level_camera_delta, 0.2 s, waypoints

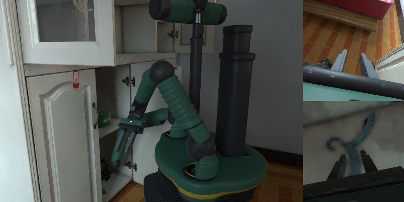R -390 948 1478, -58 76 29, 45 0 89, 40. L -128 445 950, -30 70 -65, -91 0 42, 36. Base. Camera 1031, 0 23 97, 100 0 0

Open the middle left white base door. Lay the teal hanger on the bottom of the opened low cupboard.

R535477483500500500500 L500500500500500500500 B500500500
